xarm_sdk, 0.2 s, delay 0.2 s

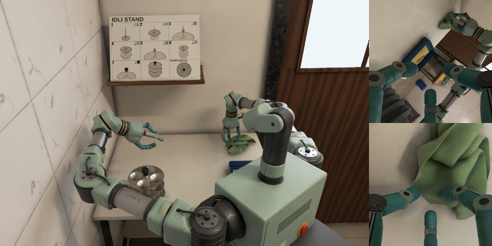R 606 -455 44, -1 0 -100, -82 57 0, 33, tips 0 -24 147, 21 12 146, -21 13 147. L 568 33 269, -14 -81 -57, 80 -43 41, 39, tips 0 27 147, 24 -14 146, -24 -14 147. Base. Camera -333 562 959, 69 -52 -51, -61 -79 -2
right.set_servo_cartesian([606.1, -455.1, 44.0, 179.8, -0.2, -124.4])
right.set_gripper_position(198)
right.move_thumb(0.0, -24.2, 146.9)
right.move_index(21.0, 12.5, 146.4)
right.move_middle(-21.5, 12.7, 146.6)
left.set_servo_cartesian([568.4, 33.2, 269.5, 144.3, 45.1, 34.8])
left.set_gripper_position(236)
left.move_thumb(0.0, 27.5, 147.0)
left.move_index(23.8, -14.0, 146.4)
left.move_middle(-24.3, -13.9, 146.8)
base.move(0.0, 0.0, 0.0)

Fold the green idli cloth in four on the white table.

right.set_servo_cartesian([606.5, -454.3, 16.2, 179.7, -0.2, -125.4])
right.set_gripper_position(200)
right.move_index(21.2, 12.2, 147.2)
right.move_middle(-21.6, 12.7, 146.6)
left.set_servo_cartesian([568.2, 33.1, 269.6, 144.3, 45.1, 34.8])
left.set_gripper_position(237)
left.move_thumb(0.0, 27.6, 147.0)
left.move_index(24.2, -13.7, 147.2)
left.move_middle(-24.1, -14.4, 146.7)
